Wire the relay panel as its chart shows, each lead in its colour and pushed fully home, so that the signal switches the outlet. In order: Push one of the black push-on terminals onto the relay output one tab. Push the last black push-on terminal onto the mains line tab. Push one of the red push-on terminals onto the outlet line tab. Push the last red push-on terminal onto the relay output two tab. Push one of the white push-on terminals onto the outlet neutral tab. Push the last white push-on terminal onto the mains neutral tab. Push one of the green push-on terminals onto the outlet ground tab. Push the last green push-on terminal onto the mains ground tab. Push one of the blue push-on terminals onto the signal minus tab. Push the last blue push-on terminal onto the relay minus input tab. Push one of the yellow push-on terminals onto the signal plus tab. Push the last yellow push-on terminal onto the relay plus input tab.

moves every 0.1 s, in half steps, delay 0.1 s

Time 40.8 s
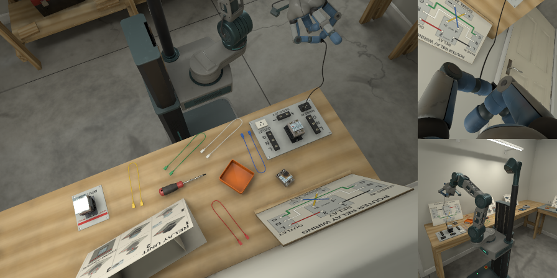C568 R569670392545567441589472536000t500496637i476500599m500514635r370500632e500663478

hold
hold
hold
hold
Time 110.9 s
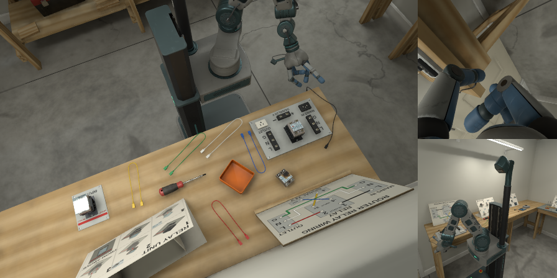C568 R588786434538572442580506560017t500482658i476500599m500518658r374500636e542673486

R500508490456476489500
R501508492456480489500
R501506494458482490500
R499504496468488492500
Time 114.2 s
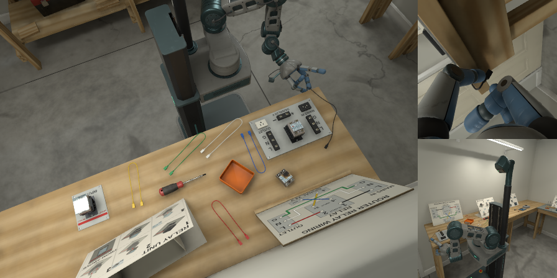C568 R593789427562534429566527570017t500482657i476500599m500518658r374500636e551706490

R506502498
R509504495t500490504
R511504494t500493502
Rt500496500
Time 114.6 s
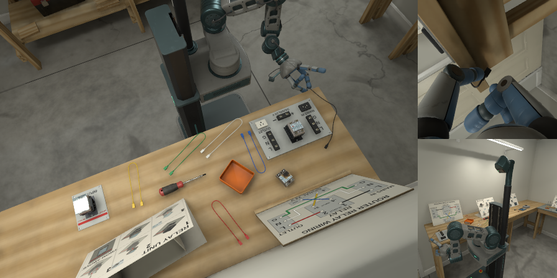C568 R593789428561534429566527570020t500479660i476500599m500518658r374500636e551707492

Rt500500497
Rt500504496
Rt500506496
Rt500507497
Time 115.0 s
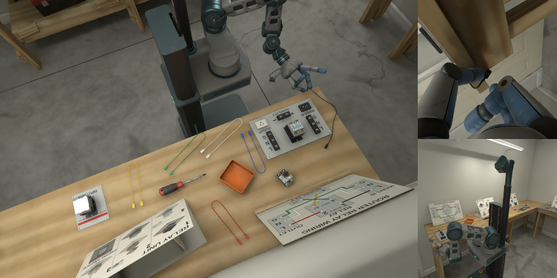C568 R594789428561534429566527570019t500480657i476500599m500518658r374500636e552707492

Rt500505500
Rt500499502
Rt500496503
hold
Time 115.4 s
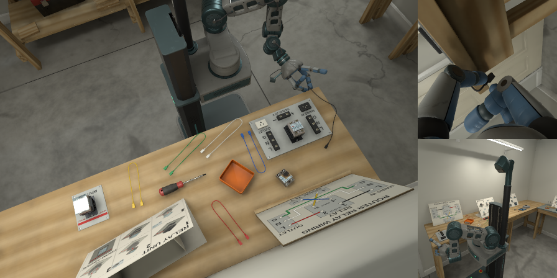C568 R594789427561534429566527570013t500486655i476500599m500518658r374500636e552707491

hold
Rt500496502
Rt500495503
Rt500494503
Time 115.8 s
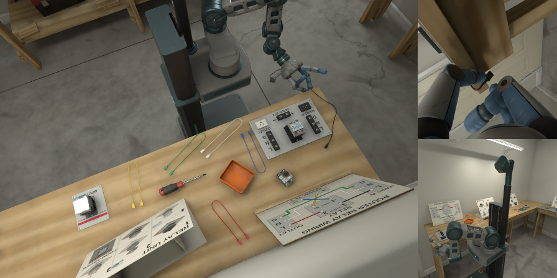C568 R594789427562534429566527570016t500483657i476500599m500518658r374500636e552707491

R500498497502502499500t500493503
R500498497502506499500
R502498496502510496500t500493502
R502500496503514495500
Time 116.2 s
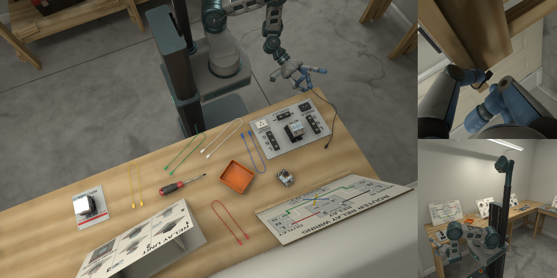C568 R594789428560534428568526569018t500482658i476500599m500518658r374500636e552707492

R503500495505514493500t500494501
R503500495505514493500t500495501
R502498496503514495500t500497501
R502498496503514495500t500498501
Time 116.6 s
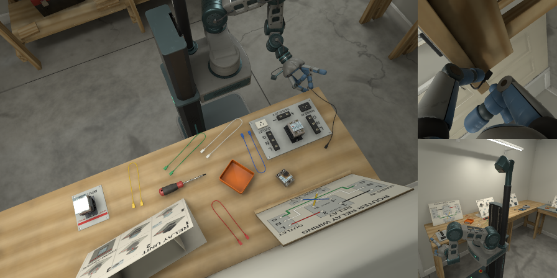C568 R595789428556534424574521564019t500481657i476500599m500518658r374500636e552707494

R502500496502510496500t500500501
R502500496500506497500t500501501
Rt500501502
hold
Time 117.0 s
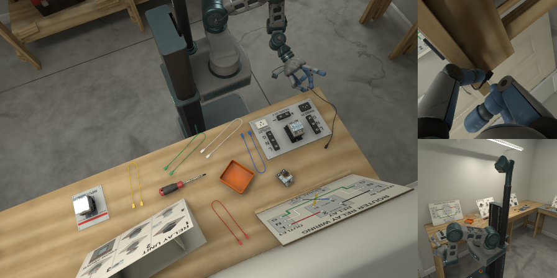C568 R594789427551534421579518558017t500482657i476500599m500518658r374500636e552707496

hold
Rt500498500
Rt500496499
Rt500499499m500497500
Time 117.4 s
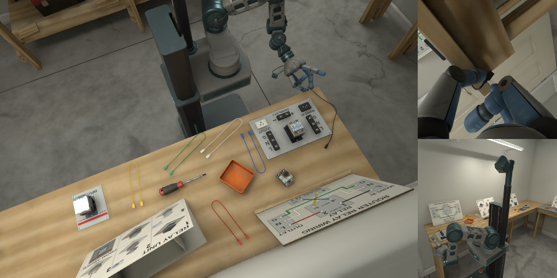C568 R594789427551534421579518558016t500484658i476500599m500518658r374500636e552707496

Rt500506500m500486494
Rt500509501
Rt500509501m500486493
Rt500509500m500487493
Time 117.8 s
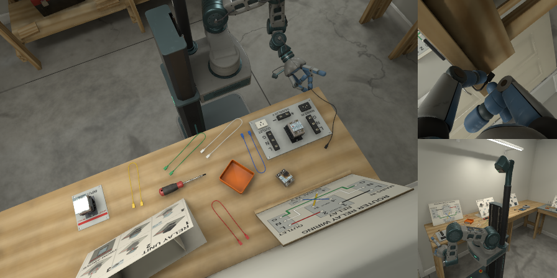C568 R595789427551534421579518558003t500487658i476500599m500509655r374500636e553707496

Rt500511498m500486491
Rt500511496
Rt500511493
Rt500503496
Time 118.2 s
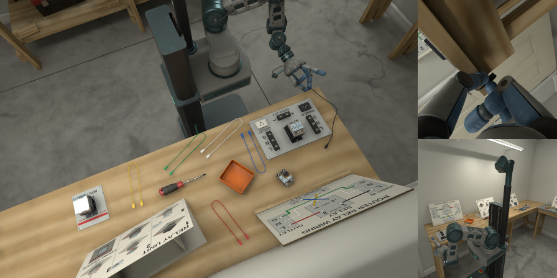C568 R594789427551534421579518558000t500491660i476500599m500509654r374500636e552707496

Rt500496498
Rt500494499
hold
hold
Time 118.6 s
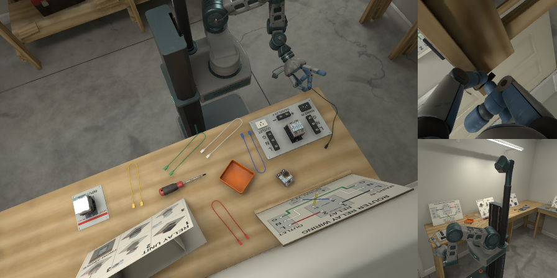C568 R595789427551534421579518558000t500486659i476500599m500505652r374500636e553707496

Rt500508499
Rt500511499
Rt500510500
Rt500514496
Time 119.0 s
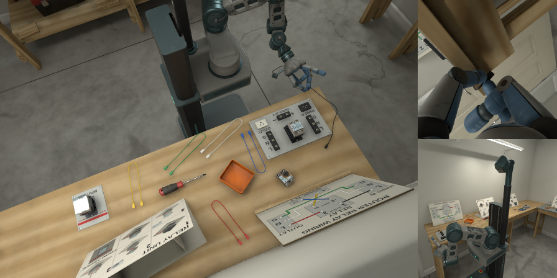C568 R594789428551534421579518558000t500487659i476500599m500503651r374500636e552707496

R503500498t500515493
R503500500t500513491
R499500506
R496498508
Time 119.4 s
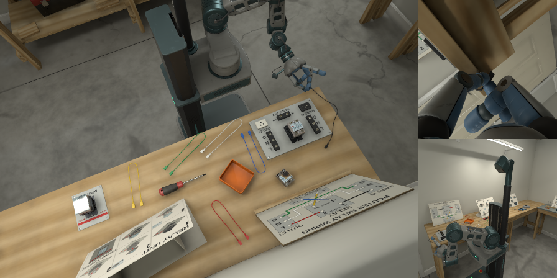C568 R595789427551534421579518558000t500493659i476500599m500505652r374500636e552707496

R496498508
R498500507t500497501
hold
Rt500496501
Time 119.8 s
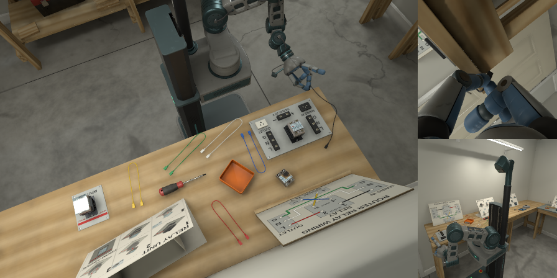C568 R594789429551534421579518558000t500493657i476500599m500505652r374500636e552707497

hold
Rt500501499
Rt500503499
hold
